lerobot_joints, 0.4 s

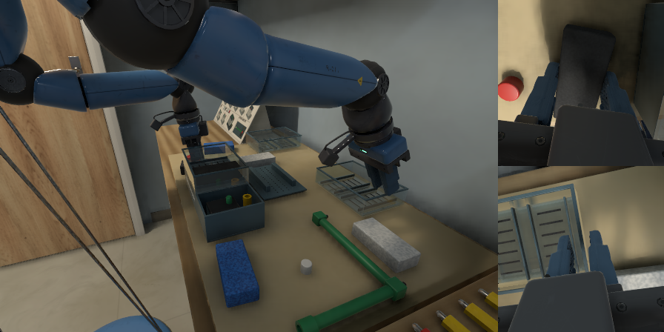R joints -13 32 48 -8 -53 16, 702 -98 94, 47 0 -88, 0 -100 0, 20. L joints 13 -10 100 3 -84 -27, 392 274 48, 11 -3 -99, -25 -97 0, 47. Torso joints 754. Base. Camera 288 -417 347, 32 85 -42, 93 -36 -2
{"right_j1.pos": -12.9, "right_j2.pos": 32.1, "right_j3.pos": 48.3, "right_j4.pos": -7.7, "right_j5.pos": -53.3, "right_j6.pos": 16.2, "right_grip.pos": 21, "left_j1.pos": 12.9, "left_j2.pos": -9.7, "left_j3.pos": 100.0, "left_j4.pos": 3.3, "left_j5.pos": -84.3, "left_j6.pos": -27.4, "left_grip.pos": 50, "t1.pos": 754.5, "forward.pos": 0.0, "left.pos": 0.0, "turn_left.pos": 0.0}

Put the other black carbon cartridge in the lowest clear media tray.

{"right_j1.pos": -12.9, "right_j2.pos": 32.1, "right_j3.pos": 48.4, "right_j4.pos": -7.7, "right_j5.pos": -53.3, "right_j6.pos": 16.2, "right_grip.pos": 21, "left_j1.pos": 12.8, "left_j2.pos": -10.1, "left_j3.pos": 103.1, "left_j4.pos": 3.0, "left_j5.pos": -86.7, "left_j6.pos": -27.1, "left_grip.pos": 40, "t1.pos": 754.5, "forward.pos": -0.1, "left.pos": 0.0, "turn_left.pos": 0.0}
